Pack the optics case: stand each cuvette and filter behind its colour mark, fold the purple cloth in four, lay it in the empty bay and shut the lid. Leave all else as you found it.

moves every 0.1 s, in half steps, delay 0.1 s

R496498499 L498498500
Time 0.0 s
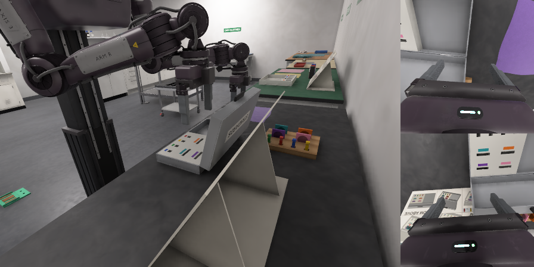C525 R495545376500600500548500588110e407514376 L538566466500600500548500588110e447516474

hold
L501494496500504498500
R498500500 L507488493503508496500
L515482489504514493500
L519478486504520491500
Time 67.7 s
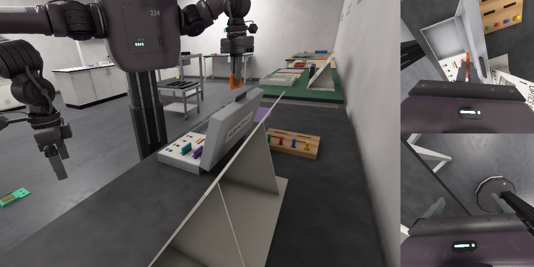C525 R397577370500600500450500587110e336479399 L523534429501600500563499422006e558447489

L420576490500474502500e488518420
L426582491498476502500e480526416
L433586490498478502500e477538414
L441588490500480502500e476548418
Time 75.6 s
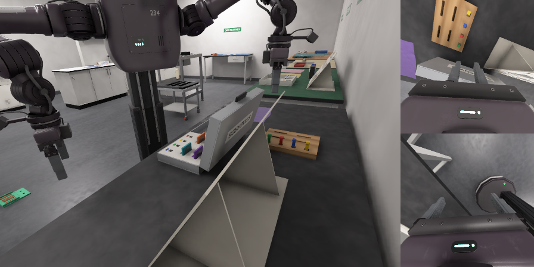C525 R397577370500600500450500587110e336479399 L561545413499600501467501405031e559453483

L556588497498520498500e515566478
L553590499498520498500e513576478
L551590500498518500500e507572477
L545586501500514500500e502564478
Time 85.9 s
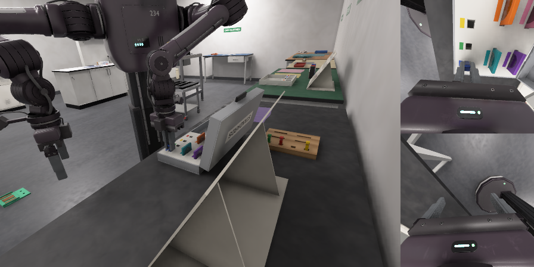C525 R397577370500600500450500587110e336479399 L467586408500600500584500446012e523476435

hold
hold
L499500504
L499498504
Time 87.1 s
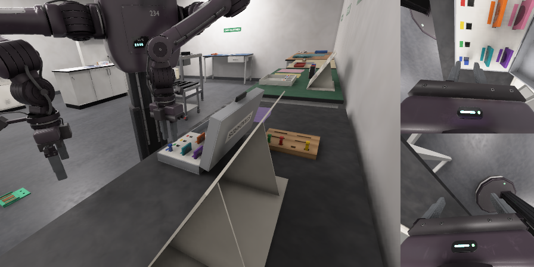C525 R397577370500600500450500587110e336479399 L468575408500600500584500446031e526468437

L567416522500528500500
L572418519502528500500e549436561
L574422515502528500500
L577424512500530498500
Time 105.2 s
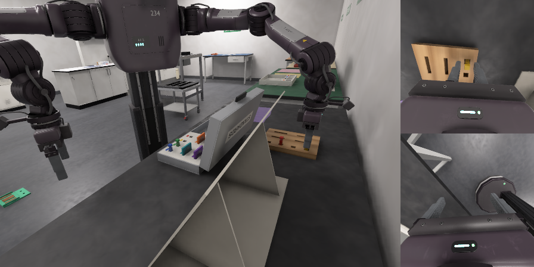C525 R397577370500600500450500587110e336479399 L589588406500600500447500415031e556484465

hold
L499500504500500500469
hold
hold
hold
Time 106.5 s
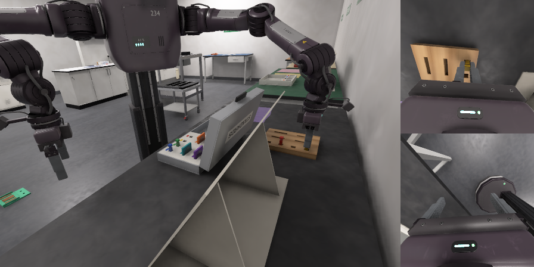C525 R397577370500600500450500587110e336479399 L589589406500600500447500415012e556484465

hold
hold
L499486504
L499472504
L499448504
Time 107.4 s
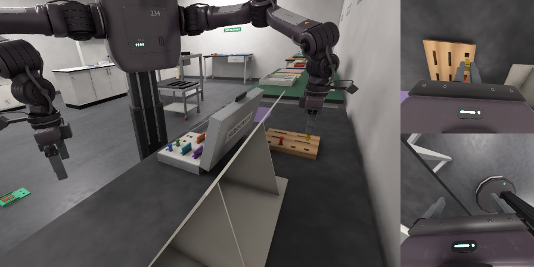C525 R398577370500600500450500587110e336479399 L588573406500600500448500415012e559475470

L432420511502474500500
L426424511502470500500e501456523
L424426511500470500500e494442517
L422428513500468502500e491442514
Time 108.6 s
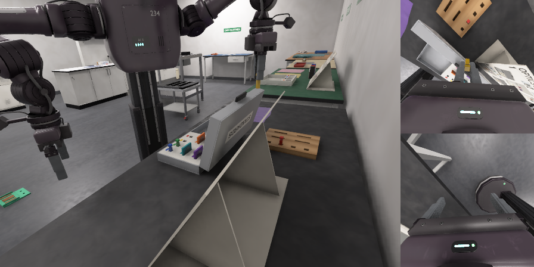C525 R397577370500600500450500587110e336479399 L539528414501600500520500402012e554442486

L422500521500462502500e490488490
L420516522500464500500e496500481
L418528520500464500500e498510471
L416542520500464502500e496516460
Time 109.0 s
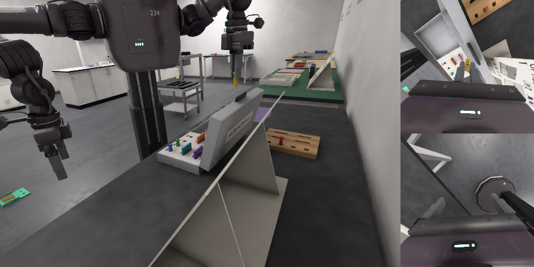C525 R397577370500600500450500587110e336479399 L524529418501600500543500410012e553440484

L416552520500466502500e492520451
L417560518500468502500e487524442
L421566517500472502500e483528435
L425570517500474500500
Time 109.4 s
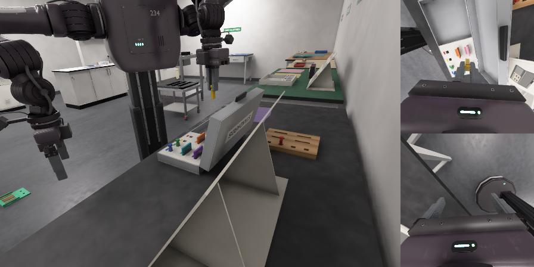C525 R397577370500600500450500587110e336479399 L505540422500600500565500424012e551444474

L427574516500476500500
L430576514498478502500e476558428
L434576513498478502500
L445572511500482500500
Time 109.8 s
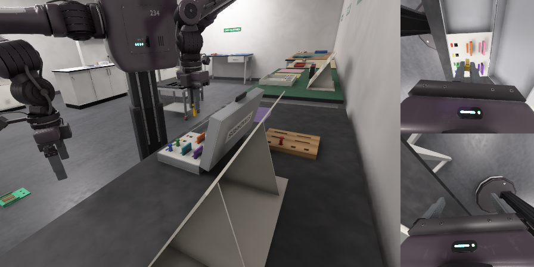C525 R397577370500600500450500587110e336479399 L489557424500600500578500437012e546454457

L455566509500486500500
L472558507498492502500
L489552506
L499540504500500500500
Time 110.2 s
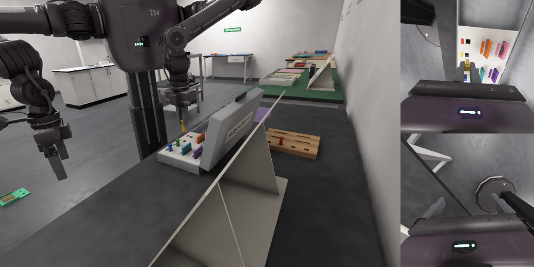C525 R397577370500600500450500587110e336479399 L479572426500600500584500446012e539466446

L501528504e490514490
L502514502
hold
hold
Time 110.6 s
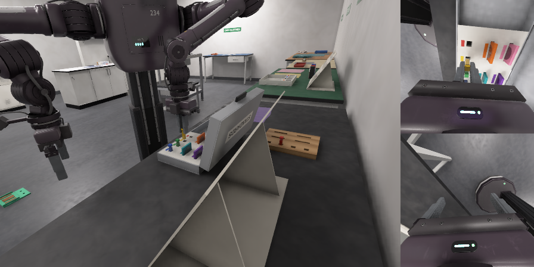C525 R397577370500600500450500587110e336479399 L478579426500600500584500446012e538470444

hold
hold
hold
L502500502
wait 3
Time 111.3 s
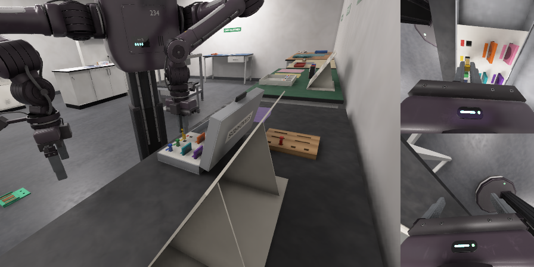C525 R397577370500600500450500587110e336479399 L478579426500600500584500446012e538469444

L504500503
L503502505500498500500
L503504505
L502504502
L500506502
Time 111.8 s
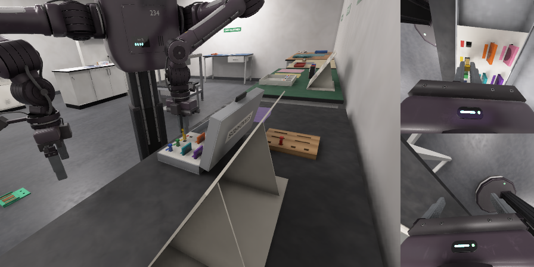C525 R397577370500600500450500587110e336479399 L479580426500600500585500447012e538470445

L500508502
L502508502
L502506502
hold
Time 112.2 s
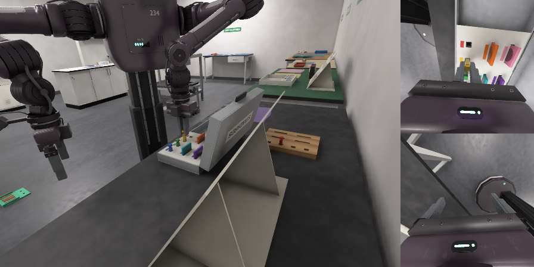C525 R397577370500600500450500587110e336479399 L479582426500600500585500447012e538471444

hold
hold
L502510502
L502520502
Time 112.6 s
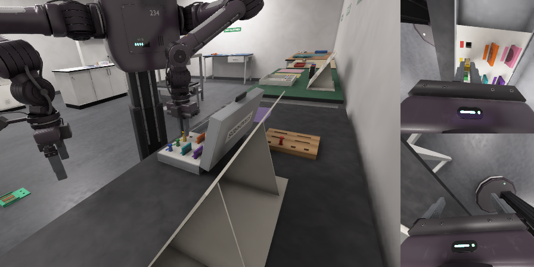C525 R397577370500600500450500587110e336479399 L479582426500600500585500447012e538472444

L502524502
L502522502
L502514502
hold
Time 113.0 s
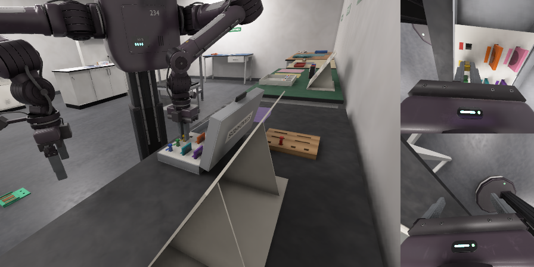C525 R397577370500600500450500587110e336479399 L479586426500600500585500447012e537475443

hold
hold
L501504504
L502500502500500500519
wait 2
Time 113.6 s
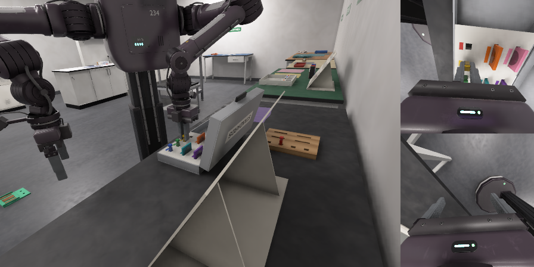C525 R397577370500600500450500587110e336479399 L479586426500600501585500447012e537475444

hold
L499498504
hold
L500496502
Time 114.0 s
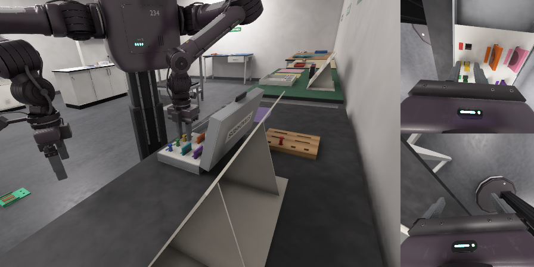C525 R397577370500600500450500587110e336479399 L479586426500600500585500447031e537475443

L502486502
L502472502
L504448503e506462509
L512426502500502500500e516446522
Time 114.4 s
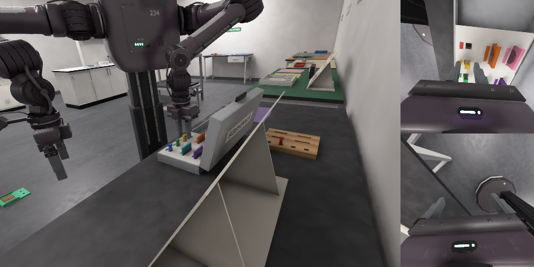C525 R397577370500600500450500587110e336479399 L479583426500600500585500447031e538473444

L530414502500512500500e527438538
L547410501500520500500e536434554
L559410500500522500500e539436567
L566414499500524500500e538444573
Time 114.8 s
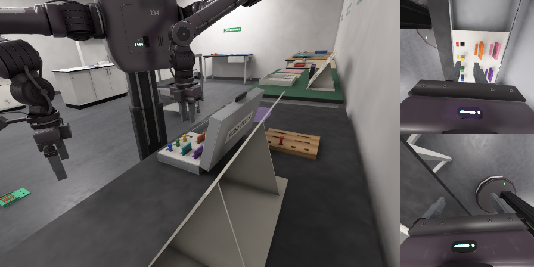C525 R397577370500600500450500587110e336479399 L487563426500600500579500438031e546456457

L568416498500526500500e533452576
L570420496500526500500e527456577
L575426493500528500500
L581430492500530498500
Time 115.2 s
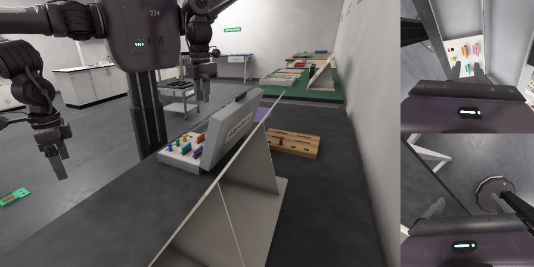C525 R397577370500600500450500587110e336479399 L500547425500600500567500426031e552448470

L586436491500532498500
L590442488500534500500
L593454486500536500500
L593466486500538498500
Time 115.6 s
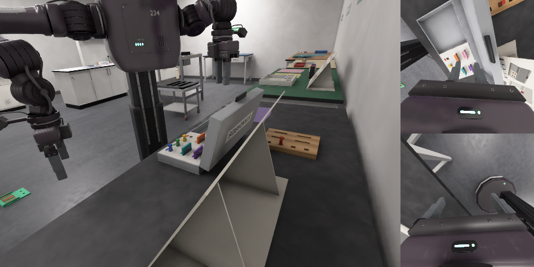C525 R397577370500600500450500587110e336479399 L519532422500600500547500412031e555444485

L588482487500538498500e498492512
L586494487500538500500e499494506
L582510488500536500500e500502498
L580524490500536498500
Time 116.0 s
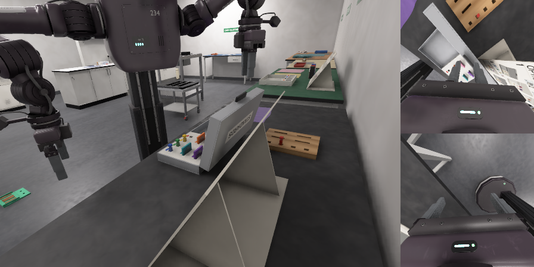C525 R397577370500600500450500587110e336479399 L541528418499600500517500401031e556443490

L573538490498538498500
L569552494498538500500
L562568498500538500500
L557578499498538498500e517548479
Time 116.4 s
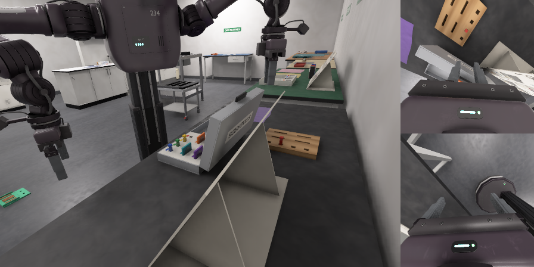C525 R397577370500600500450500587110e336479399 L555536416499600500492500400031e557446488

L549588502498536498500e523566486
L539598508498534500500e523576486
L531602510500532500500e520576492
L524600513498528500500e514574491
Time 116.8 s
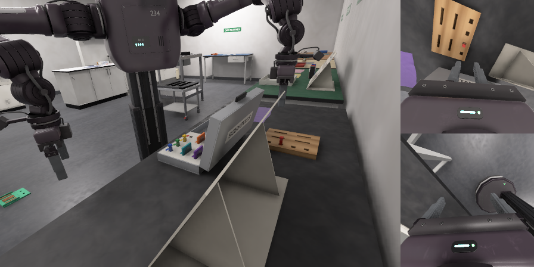C525 R397577370500600500450500587110e336479399 L566556416500600500465500406031e561458485

L518592512498524500500e507560487
L512578511498518500500e501546484
L505556507498510500500e499528485
L501534504
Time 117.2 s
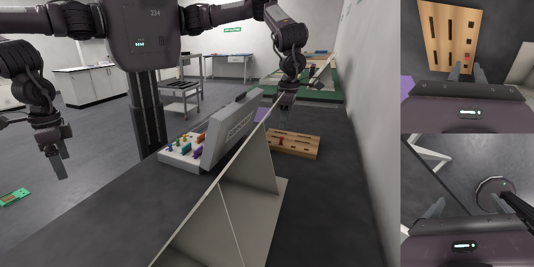C525 R398577370500600500450500587110e336479399 L571576418500600500448500414031e564472483

L500514502
hold
hold
hold
hold
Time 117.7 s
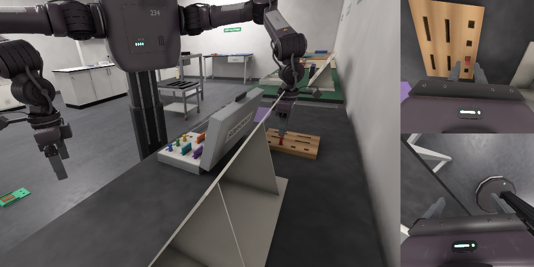C525 R397577370500600500450500587110e336479399 L571581418500600500447500415031e563474483

L498498502
hold
L498498502
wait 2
L500504502
L500512502
L500524502
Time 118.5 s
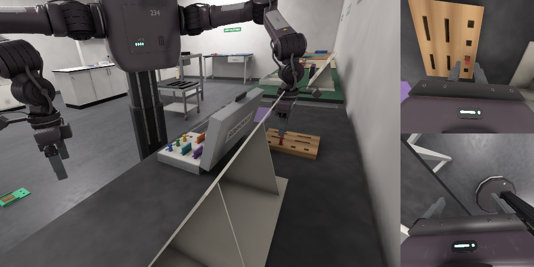C525 R397577370500600500450500587110e336479399 L571582418500600500447500415031e563474482

L500532502500502498500
L498526502
L498516500500500500500
L500508502
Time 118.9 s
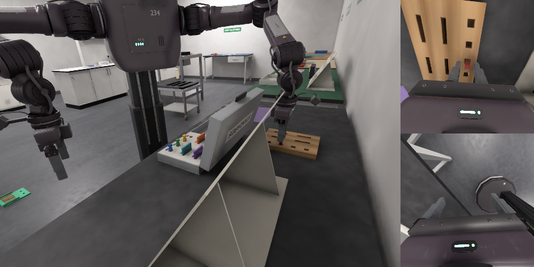C525 R398577370500600500450500587110e336479399 L570587418500600500446500416031e563477480

hold
L500498502
L500498502500500500469
hold
hold
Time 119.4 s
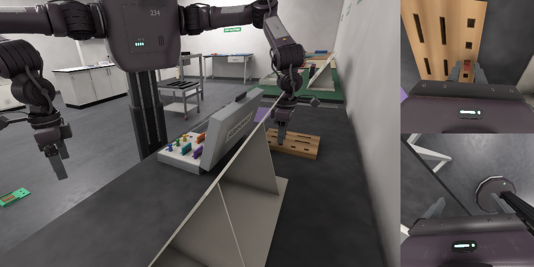C525 R397577370500600500450500587110e336479399 L570588418500600500447500415031e563477480

L500498502
hold
hold
hold
hold
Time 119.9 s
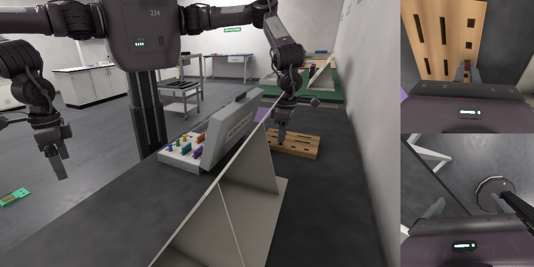C525 R397577370500600500450500587110e336479399 L570588418500600500447500415012e563477480

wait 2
L500488502
L500472502
L500448502
L497426504
